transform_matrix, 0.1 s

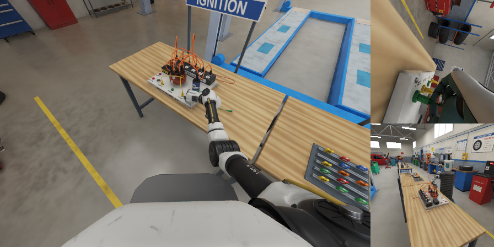R 701 -50 67, 89 7 -45, -7 100 1, 0, tips 15 38 105, 19 55 108, 7 45 63, -10 43 56, -22 42 51. Base. Head -1 55. Camera 69 -2 664, 56 -1 -83, -2 -100 0
matrix: -0.455 -0.070 0.888 0.701 -0.019 0.997 0.068 -0.050 -0.890 0.014 -0.455 0.067; gripper: 0.000; thumb: 0.015 0.038 0.105; index: 0.019 0.055 0.108; middle: 0.007 0.045 0.063; ring: -0.010 0.043 0.056; little: -0.022 0.042 0.051
base: 0.000 0.000 0.000
head: -0.022 0.961

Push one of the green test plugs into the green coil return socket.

matrix: -0.471 -0.074 0.879 0.697 -0.029 0.997 0.068 -0.052 -0.882 0.006 -0.472 0.046; thumb: 0.020 0.055 0.095; index: 0.023 0.035 0.096; little: -0.021 0.042 0.051
